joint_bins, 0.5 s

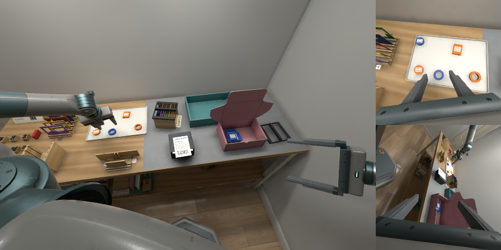R joints 12 63 -19 121 -72 57 -111, 474 -225 240, 17 84 -52, 60 33 73, 128. L joints 71 87 -105 113 -133 56 91, 450 624 85, 27 28 -92, 72 -70 0, 70. Torso joints 815. Base. Head 21 51. Camera 124 28 734, 58 22 -78, 36 -93 0

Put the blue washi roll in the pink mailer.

128 128 128 128 128 128 128 255 115 116 121 111 116 110 141 139 128 128 128 128 128 128
